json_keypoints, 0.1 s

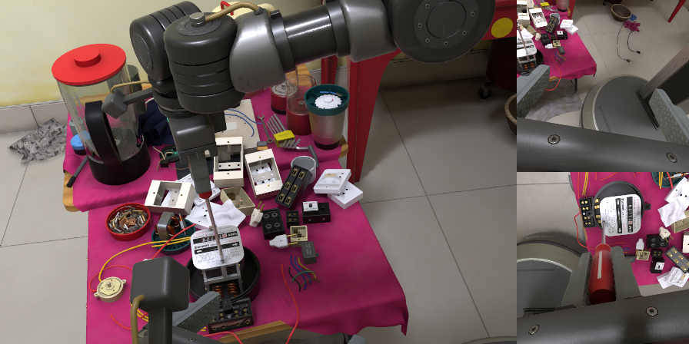R 445 -304 286, 0 0 -100, 20 -98 0, 20. L 369 45 428, -45 -74 -49, -87 50 5, 110. Camera 371 296 808, -1 -75 -66, -99 8 -9
{"right": {"points": [445.7, -303.8, 406.3, 441.3, -284.1, 286.3, 449.4, -323.5, 286.3]}, "left": {"points": [423.2, 134.5, 487.2, 312.4, 77.7, 431.4, 425.1, 13.2, 424.8]}}

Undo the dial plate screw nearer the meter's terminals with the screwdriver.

{"right": {"points": [445.7, -303.5, 403.8, 443.5, -293.9, 283.8, 447.5, -313.5, 283.8]}, "left": {"points": [423.3, 134.5, 487.0, 312.5, 77.7, 431.2, 425.1, 13.1, 424.6]}}
